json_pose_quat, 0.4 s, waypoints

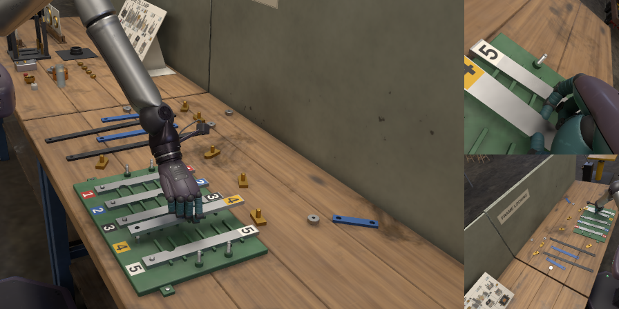R 414 -516 44, 5 0 -100, 0 -100 0, 9, tips 18 29 108, 19 60 109, 7 45 62, -10 42 56, -22 42 51. Base. Camera -24 -1387 702, 47 76 -45, 86 -51 5
{"arm": {"position": [0.414, -0.516, 0.044], "rotation": [0.001, -1.000, 0.000, -0.024], "gripper": 0.009, "thumb": [0.018, 0.029, 0.108], "index": [0.019, 0.060, 0.109], "middle": [0.007, 0.045, 0.062], "ring": [-0.010, 0.042, 0.056], "little": [-0.022, 0.042, 0.051]}, "base": [0.000, 0.000, 0.000]}

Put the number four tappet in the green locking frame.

{"arm": {"position": [0.411, -0.523, 0.044], "rotation": [0.002, -1.000, 0.000, -0.025], "gripper": 0.000, "thumb": [0.019, 0.043, 0.098], "index": [0.022, 0.041, 0.096], "middle": [0.007, 0.044, 0.063]}}
